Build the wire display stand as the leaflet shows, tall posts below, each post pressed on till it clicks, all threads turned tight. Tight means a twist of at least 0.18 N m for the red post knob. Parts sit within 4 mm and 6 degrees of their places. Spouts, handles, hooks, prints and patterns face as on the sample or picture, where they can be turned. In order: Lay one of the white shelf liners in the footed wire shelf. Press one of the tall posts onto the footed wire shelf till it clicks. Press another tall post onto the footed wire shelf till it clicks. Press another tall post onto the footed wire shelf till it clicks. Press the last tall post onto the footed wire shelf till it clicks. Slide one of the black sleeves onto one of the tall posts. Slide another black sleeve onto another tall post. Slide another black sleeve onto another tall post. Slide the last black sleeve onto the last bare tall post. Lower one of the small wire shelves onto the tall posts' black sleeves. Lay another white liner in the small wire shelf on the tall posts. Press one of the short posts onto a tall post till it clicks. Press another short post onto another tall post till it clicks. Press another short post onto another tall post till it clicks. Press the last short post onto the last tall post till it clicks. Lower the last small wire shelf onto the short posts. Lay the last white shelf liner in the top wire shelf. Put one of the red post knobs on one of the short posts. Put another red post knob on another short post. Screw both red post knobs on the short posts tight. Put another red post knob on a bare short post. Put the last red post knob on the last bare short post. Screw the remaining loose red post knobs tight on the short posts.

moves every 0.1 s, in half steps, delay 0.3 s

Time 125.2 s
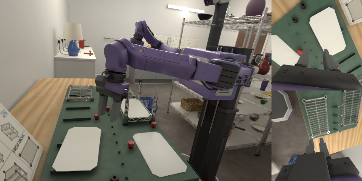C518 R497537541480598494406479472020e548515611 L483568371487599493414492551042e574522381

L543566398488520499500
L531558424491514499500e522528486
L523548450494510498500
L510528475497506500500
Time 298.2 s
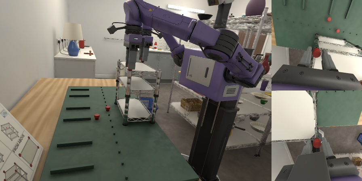C518 R513531486500600500450500586034e540475566 L497531419500600500462500593034e576498400

R500500500500354500500 L500500500500360500500
R500500500500356500500e462552502 L501500498500360500500
R500500500500356500500 L501498498500358500500
R499500502500354500500 L502500501500358500500
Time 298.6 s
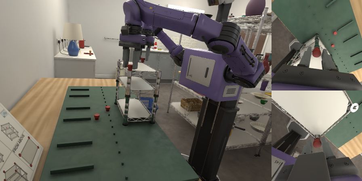C518 R513531486500600500402500522034e533483568 L497531419500600500408500538034e578493403

R499500502500354500500e467552494 L500500500500360500500e507476522
R500500500500354500500 L500500500500360500500
R500500500500354500500 L500498500500360500500
R500500500500356500500e472552488 L501498498500360500500
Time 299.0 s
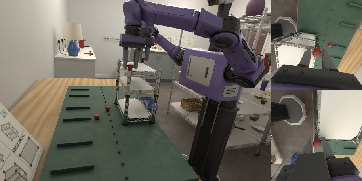C518 R513531486500600500418500443034e527491568 L498531419500600500408500460034e579488406

R500500500500356500500 L500498500500360500500
R500500500500354500500 L500498500500360500500e504484525
R500500500500354500500 L500500500500360500500
R500500500500354500500e488528489 L500500500500360500500
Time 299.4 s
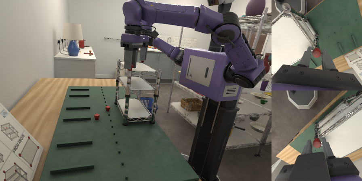C518 R513531486500600500486500401034e522499567 L498531419500600500464500407034e581484410

R500500500500362500500e496508495 L501500498500366500500
R500500500500400500500 L502498501500404500500
L502500501500446500500
L500500500
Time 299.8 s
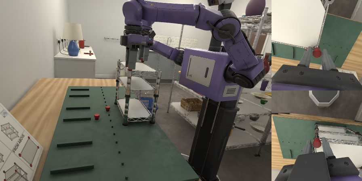C518 R513531486500600500563500422034e519507564 L497531419500600500541500409034e581481415

R501500498500494500466 L500500500500494500466
hold
L500500500
hold
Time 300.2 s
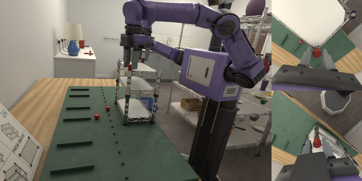C518 R513531487500600500590500456034e519507564 L498531419500600500575500433034e581480417

hold
hold
hold
hold
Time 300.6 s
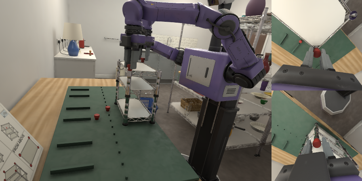C518 R513531486500600500590500457025e519507564 L498531419500600500575500434024e581480417

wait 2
R500500500500546500500 L500500500500544500500
R500500500500590500500 L500500500500586500500
R500500500500626500500 L500500500500620500500
R500500500500640500500 L500500500500632500500e497516469
R500500500500644500500 L500500500500636500500
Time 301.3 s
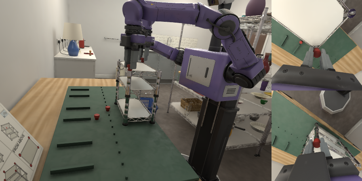C518 R513531486500600500585500447024e519506564 L498531419500600500567500426024e581480417

R500500500500644500500e526454511 L500500500500638500500
R500500500500644500500 L500500500500640500500
R500500500500644500500 L500500500500640500500
R500502500500644500500e531454505 L500500500500638500500e492524470
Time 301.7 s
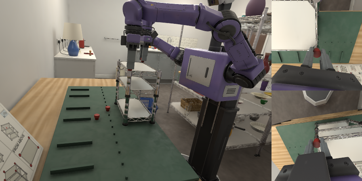C518 R513531486500600500523500403024e523498567 L498531419500600500500500400024e581482413

R500502500500644500500 L500500500500638500500
R500502500500644500500 L500500500500638500500
R500502500500644500500e536452498 L500500500500638500500
R500502500500644500500 L500500503501638498500
